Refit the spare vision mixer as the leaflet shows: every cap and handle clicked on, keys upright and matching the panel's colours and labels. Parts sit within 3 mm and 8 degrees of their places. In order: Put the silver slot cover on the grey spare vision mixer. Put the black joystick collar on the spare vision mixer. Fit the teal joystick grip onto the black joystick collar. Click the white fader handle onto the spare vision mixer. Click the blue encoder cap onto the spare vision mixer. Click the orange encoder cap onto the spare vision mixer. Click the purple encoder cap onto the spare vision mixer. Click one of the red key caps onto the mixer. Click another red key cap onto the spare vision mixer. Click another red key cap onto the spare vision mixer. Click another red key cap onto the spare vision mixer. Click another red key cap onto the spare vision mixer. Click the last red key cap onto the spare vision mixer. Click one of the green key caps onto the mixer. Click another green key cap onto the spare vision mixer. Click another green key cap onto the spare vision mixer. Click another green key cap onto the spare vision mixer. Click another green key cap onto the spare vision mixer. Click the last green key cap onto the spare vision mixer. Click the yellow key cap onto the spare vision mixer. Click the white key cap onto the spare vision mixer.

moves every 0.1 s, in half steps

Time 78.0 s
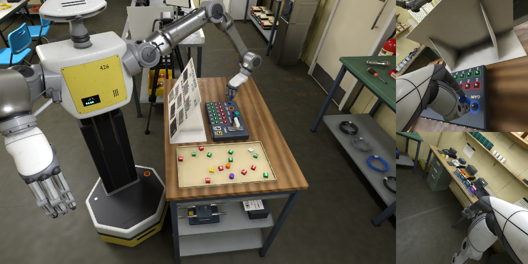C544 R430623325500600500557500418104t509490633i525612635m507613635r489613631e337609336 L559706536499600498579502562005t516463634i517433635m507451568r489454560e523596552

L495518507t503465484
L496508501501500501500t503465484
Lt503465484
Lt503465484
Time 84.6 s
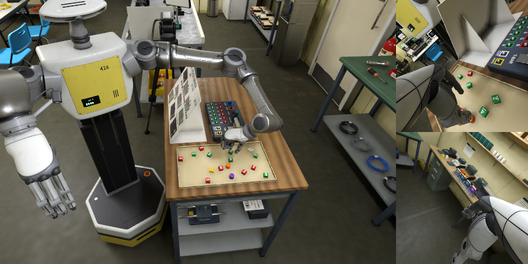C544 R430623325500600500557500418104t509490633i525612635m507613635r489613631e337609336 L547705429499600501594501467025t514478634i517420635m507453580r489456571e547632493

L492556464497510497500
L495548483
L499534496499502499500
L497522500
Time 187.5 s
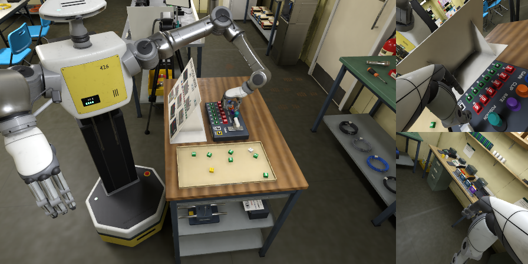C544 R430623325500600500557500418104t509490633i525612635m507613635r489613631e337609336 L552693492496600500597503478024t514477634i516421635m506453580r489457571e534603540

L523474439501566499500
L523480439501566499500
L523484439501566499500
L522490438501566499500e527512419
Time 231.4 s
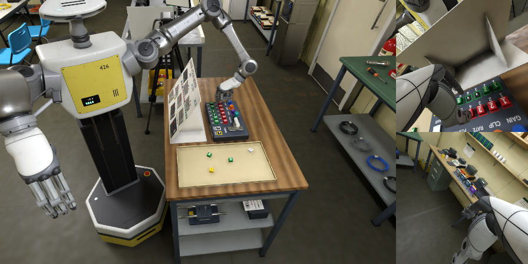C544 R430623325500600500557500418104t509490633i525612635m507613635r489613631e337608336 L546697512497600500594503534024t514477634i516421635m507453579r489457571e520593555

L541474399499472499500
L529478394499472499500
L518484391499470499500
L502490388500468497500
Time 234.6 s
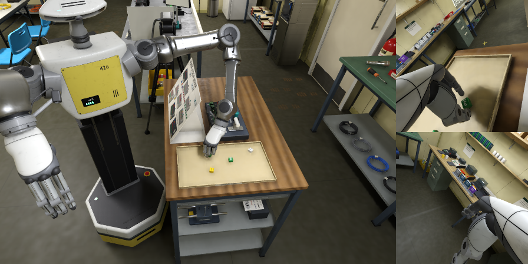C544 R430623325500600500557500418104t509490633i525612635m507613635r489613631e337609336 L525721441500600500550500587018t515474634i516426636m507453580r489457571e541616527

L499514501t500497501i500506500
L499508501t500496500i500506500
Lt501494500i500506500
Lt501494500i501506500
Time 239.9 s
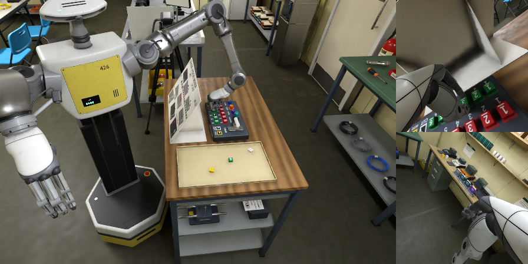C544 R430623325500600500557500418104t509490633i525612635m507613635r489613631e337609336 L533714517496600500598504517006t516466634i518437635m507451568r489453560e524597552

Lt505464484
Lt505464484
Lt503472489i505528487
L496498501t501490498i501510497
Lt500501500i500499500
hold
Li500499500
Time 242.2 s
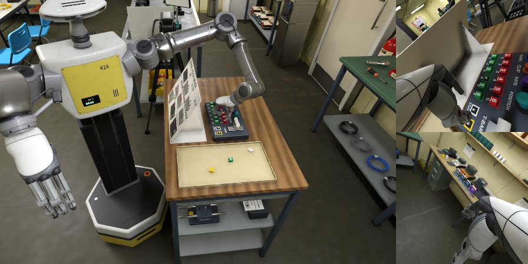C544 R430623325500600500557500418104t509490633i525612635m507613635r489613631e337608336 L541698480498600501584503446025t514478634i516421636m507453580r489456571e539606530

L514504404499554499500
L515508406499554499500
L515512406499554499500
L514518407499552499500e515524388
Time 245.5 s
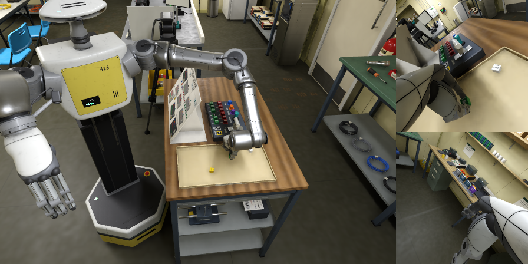C544 R430623325500600500557500418104t509490633i525612635m507613635r489613631e337609336 L550716436501600500515500401005t516466634i518436636m507453574r489456565e546624482

L487438563501462501500t504463483m500500497r500499497
L484446576501454501500t504463483m500500497r500499497
L481454584501450501500t504463483m500500497r500499497
L481466587503448503500t504463483m500500497
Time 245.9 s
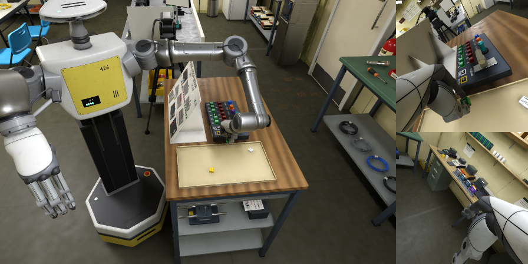C544 R430623325500600500557500418104t509490633i525612635m507613635r489613631e337609336 L547704450501600501544500410005t516466634i518436636m507452571r489455562e547617499

L482472588503446503500t505463483m500499497r500499499e491470589
L482478588501446504500t505463483
L481484590500446503500t505463483
L479490591501446501500t505463483
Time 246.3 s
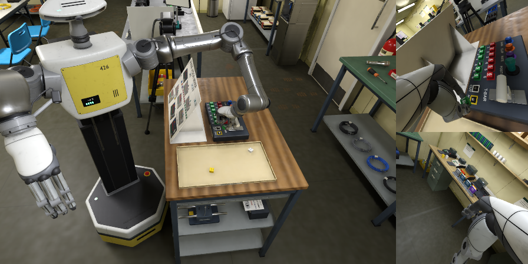C544 R430623325500600500557500418104t509490633i525612635m507613635r489613631e337608336 L543700469499600501575501434006t516466634i518436636m507451568r489454560e543611520

L479492591503446503500t505463483
L481498592501446504500t505463483
L481502592500446503500t505463483
L479508591500444503500t505463483
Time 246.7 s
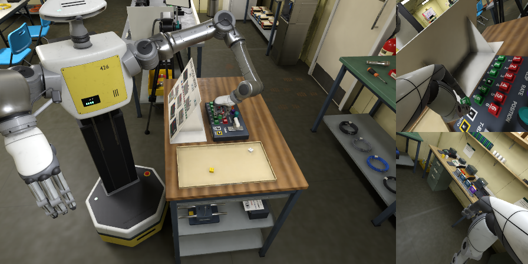C544 R430623325500600500557500418104t509490633i525612635m507613635r489613631e337609336 L539700488497600502595503468006t516466634i518436636m507451568r489454561e534604539

L479514588500446503500t505464483
L483522580499452501500t505464483
L483528568499460501500t505464483
L487532552500470500500t505464483i507537480
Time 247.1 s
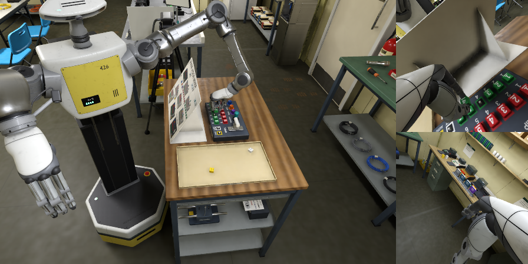C544 R430623325500600500557500418104t509490633i525612635m507613635r489613631e337609336 L535704504496600500600504503005t516465634i518436636m507451568r489454561e526598550

L491534535500480500500t505464484
L495528518500490500500t504464484
L497518508500496500500t504464483
Lt504464483
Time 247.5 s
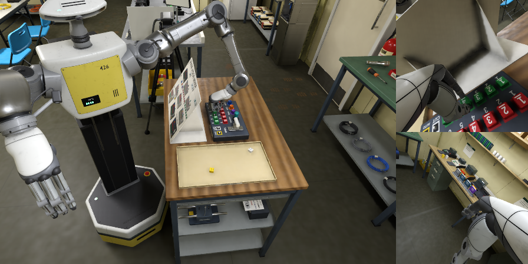C544 R430623325500600500557500418104t509490633i525612635m507613635r489613631e337609336 L534711509495600500599505513005t516466634i517436636m507451568r489454561e526598550

L496500501t504464483
Lt504464483
Lt504464483
Lt504464483
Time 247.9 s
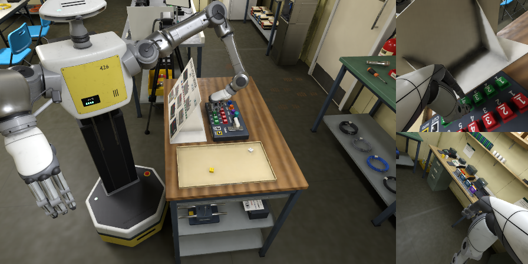C544 R430623325500600500557500418104t509490633i525612635m507613635r489613631e337609336 L534711509495600500599505513005t516465634i517436636m507451568r489454561e526598550

L497502497500498500500t504464483
L497504494499496499500t504464484
L499504496t504464484
L499504499500498500500t504464484
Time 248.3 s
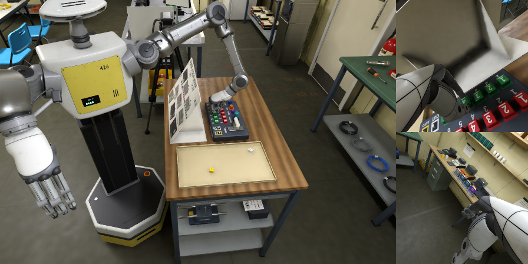C544 R430623325500600500557500418104t509490633i525612635m507613635r489613631e337609336 L534712508496600499599504515005t516466634i517436636m507451568r489454561e526599550

L497508500t504464484
L496512501t504464484
L496514501t504464484
L497514500t504464483
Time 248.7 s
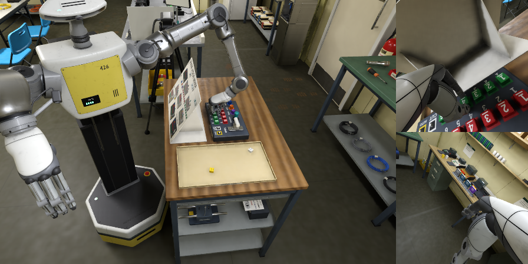C544 R430623325500600500557500418104t509490633i525612635m507613635r489613631e337609336 L534714508495600499599505515005t516466634i517437636m507451568r489454561e527600549

L499512501t504464483
Lt504464483
L497506503t504464483
L497500503500500500500t504464484
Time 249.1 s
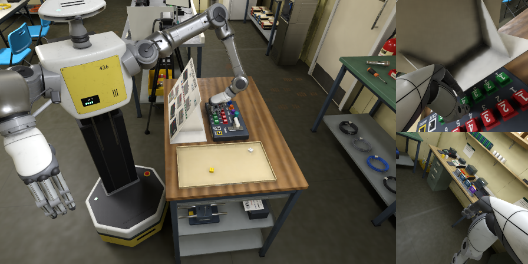C544 R430623325500600500557500418104t509490633i525612635m507613635r489613631e337609336 L534714508496600499599504515005t516466634i517436636m507451568r489454561e527600549

L497494503t504464484
L497490500t504464484
L497492500t504463483
L497496500t504463483
Lt504463483
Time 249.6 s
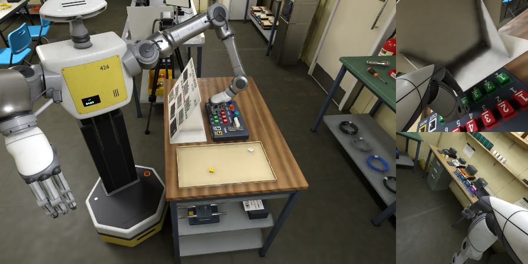C544 R430623325500600500557500418104t509490633i525612635m507613635r489613631e337609336 L534714508496600499599504515006t516466634i517436636m507451568r489454561e527600549

Lt504463483
Lt504463483
Lt504463483
Lt503472489i505528487
L496498501t501490498i502510497
Lt500501500i499500500
Li499499500
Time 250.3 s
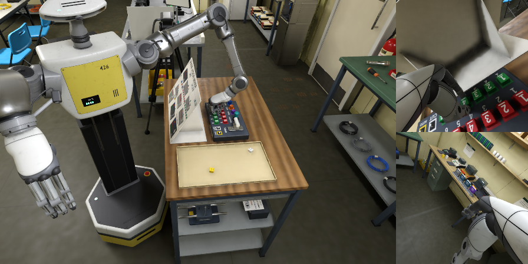C544 R430623325500600500557500418104t509490633i525612635m507613635r489613631e337609336 L534714508496600499599504515009t515468634i517435636m507451568r489454561e527600549

L499496501
Lt500500499i500499499
L497494500t500502499i500498499
L497488500t499505499i499493499m500501503r500501503
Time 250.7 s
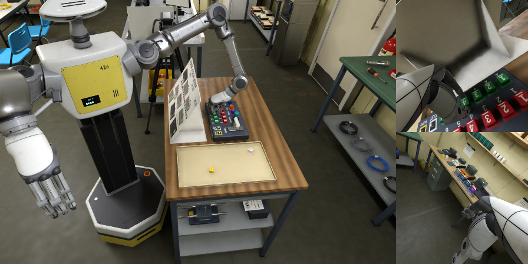C544 R430623325500600500557500418104t509490633i525612635m507613635r489613631e337609336 L534713508496600499599504515011t515469633i517433635m507451568r489454561e527600550

L497482500t499508500i500489500m500501505r500501506
L497478500t499508501i500489500m499501508r500501506
L496476496500498500500t499505501i500494500m499501507r500501506
L495468480500492500500m500500506r500501505
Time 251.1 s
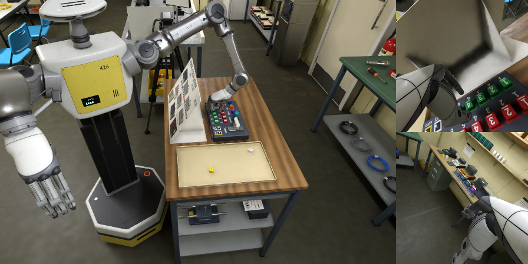C544 R430623325500600500557500418104t509490633i525612635m507613635r489613631e337609336 L534709507496600499599504517024t514478634i516421635m507453576r489456568e525598551

L494460463500484500500m500500502r500501504
L492456437500474500500t500499500m500500502
L489460419500468500500m500500502
L488468406500462497500
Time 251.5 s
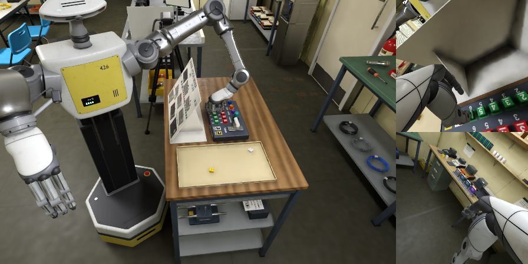C544 R430623325500600500557500418104t509490633i525612635m507613635r489613631e337609336 L533701493497600499593503536024t514477634i516421635m507453579r489456571e524596552

L487476399500458497500
L488484396499458499500
L488490396497458500500
L488494396497458500500
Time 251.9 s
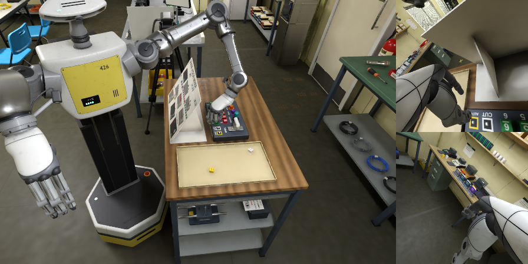C544 R430623325500600500557500418104t509490633i525612635m507613635r489613631e337609336 L531698471498600499578502563024t514477634i516421635m507453580r489456571e527598548

L488498396499458499500
L488504396499458499500
L486508394499456499500e534526451
L488512396499458499500e536524441
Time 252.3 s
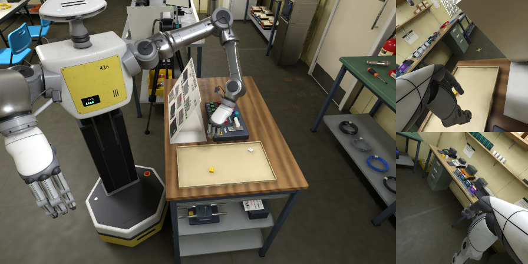C544 R430623325500600500557500418104t509490633i525612635m507613635r489613631e337608336 L530699448498600500555501584024t514477634i516421635m507453580r489456571e533603541

L486516397497458497500
L486526400500458497500
L487534402500460497500
L489540413499466499500
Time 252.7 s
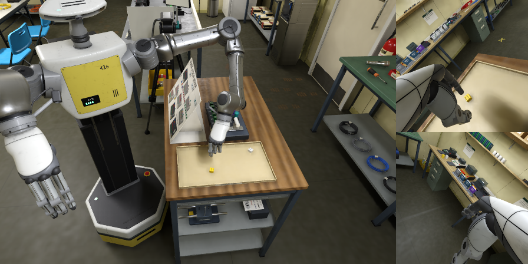C544 R430623325500600500557500418104t509490633i525612635m507613635r489613631e337608336 L528707425499600500526500597024t514477634i516421635m507453580r489456571e543609520

L490546431499472499500
L493548453497480497500
L494544473497490497500
L496532490500496497500
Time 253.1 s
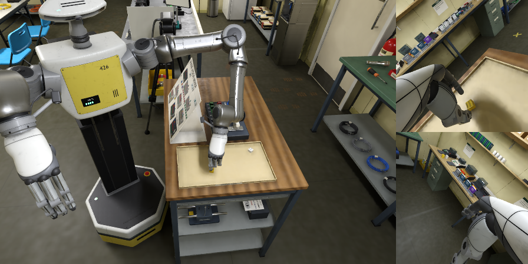C544 R430623325500600500557500418104t509490633i525612635m507613635r489613631e337608336 L527716418499600500516500599024t514477634i516421635m507453580r489456571e545610508

L497522497
hold
L499502501
hold
hold
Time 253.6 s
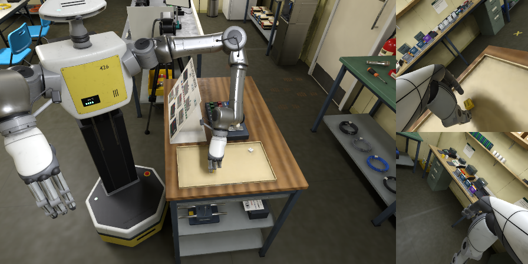C544 R430623325500600500557500418104t509490633i525612635m507613635r489613631e337608336 L527718418500600500516500599024t514477634i516421635m507453580r489456571e545610505

L497506500t501497500i500502500
L497516500t501495500i500504500
L497520500
L499520501t501496500i500504500
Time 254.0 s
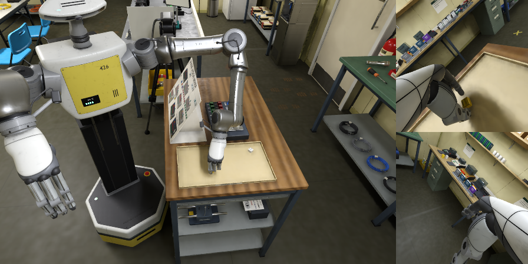C544 R430623325500600500557500418104t509490633i525612635m507613635r489613631e337608336 L527721418500600500516500599017t515472634i516425635m507453580r489456571e546612504

L499514501t501496500i500504500
L497508503i500504500
Lt501496500i500504500
L497498500i500504500
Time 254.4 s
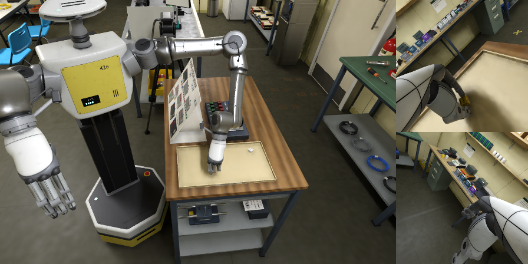C544 R430623325500600500557500418104t509490633i525612635m507613635r489613631e337608336 L527723418500600500516500599011t515468634i517429635m507453580r489456571e546614504

Lt501497500i500504500
Lt501497500i500504500
Lt501496500i500504500
L499496501t500501500i500501500
L497488503t501487496i502513496m500500499r500500499
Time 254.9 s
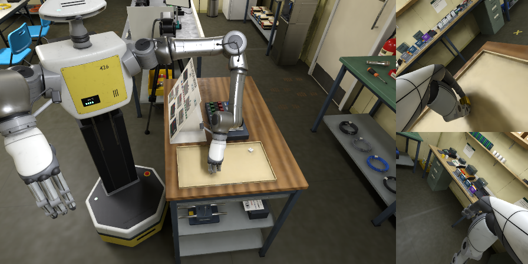C544 R430623325500600500557500418104t509490633i525612635m507613635r489613631e337608336 L527723418500600500516500599007t516466634i517432636m507453580r489456571e546614504

L497478503500502500500t503474490i505526489m500500497r500500497
L500462508500510500500t504464483i506534482m500500496
L502450517500522500500t504465484r500500497
L504444529500540500500t504466484i500534482m500500497r500500497
